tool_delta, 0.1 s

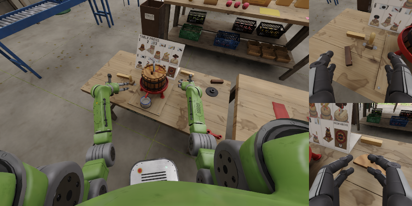R 244 669 621, 3 53 85, 100 0 -3, 35, tips 18 -25 147, 18 25 147, -18 25 146, -18 -25 146. L -272 628 553, 4 64 76, 100 0 -5, 126, tips 18 74 146, 18 -74 146, -18 -73 147, -18 74 147. Base. Camera 766, 0 84 54, 100 0 0

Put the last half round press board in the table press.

R500501500500500500501t500499500i500501500m500501499r500499499 L500501499t500499501i500500500m500500500r500500500 B502502497
